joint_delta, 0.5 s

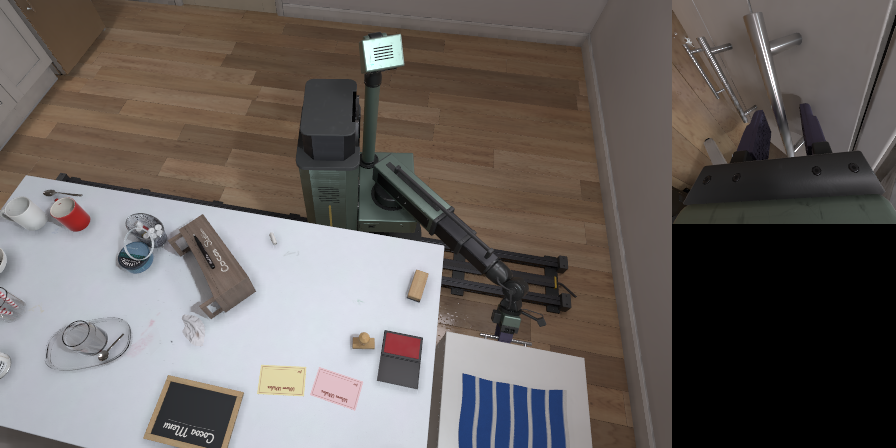R joints 49 91 90 -37 -63 -31, 412 -564 28, -11 -69 -72, -12 -71 70, 38. Torso joints 179. Base. Camera -90 -958 1426, -5 51 -86, 100 5 -3

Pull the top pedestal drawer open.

R500500500500500500462
